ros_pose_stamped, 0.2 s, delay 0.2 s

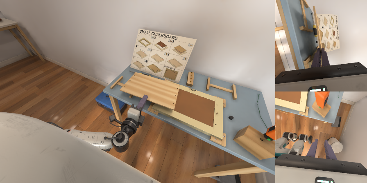R 297 -412 223, 0 0 -100, -1 -100 0, 30. L 480 136 80, 99 -1 -11, 11 -1 99, 6. Base. Head 24 48. Camera 142 32 528, 61 27 -75, 41 -91 0
right_pose: {position: {x: 0.2966, y: -0.4119, z: 0.2230}, orientation: {x: 1.000, y: -0.003, z: 0.001, w: 0.001}}
right_gripper: {position: 0.0301}
left_pose: {position: {x: 0.4799, y: 0.1364, z: 0.0798}, orientation: {x: 0.532, y: 0.522, z: 0.473, w: 0.470}}
left_gripper: {position: 0.0056}
base: {forward: 0.0000, left: 0.0000, turn_left: 0.000}
head: {pan: 0.420, tilt: 0.841}

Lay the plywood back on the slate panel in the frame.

right_pose: {position: {x: 0.2964, y: -0.4119, z: 0.2230}, orientation: {x: 1.000, y: -0.003, z: 0.001, w: 0.001}}
left_pose: {position: {x: 0.4798, y: 0.0374, z: 0.0783}, orientation: {x: 0.527, y: 0.505, z: 0.474, w: 0.492}}
left_gripper: {position: 0.0000}
base: {forward: 0.0001, left: -0.0001, turn_left: 0.000}
